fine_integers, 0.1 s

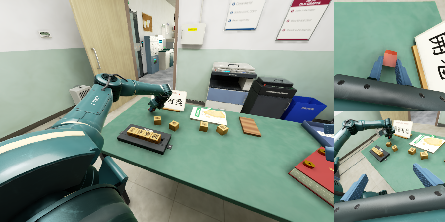R 399 -82 293, 14 87 -46, 97 -21 -11, 110. L 539 559 41, 1 59 -81, 100 -2 0, 29. Base. Camera 98 58 442, 65 55 -53, 65 -76 0
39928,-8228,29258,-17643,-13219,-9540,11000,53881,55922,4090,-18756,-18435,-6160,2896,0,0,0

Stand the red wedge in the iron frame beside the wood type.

39914,-8232,29259,-17646,-13218,-9540,11000,53369,54840,8508,-20316,-17767,-5976,0,-8,-6,0
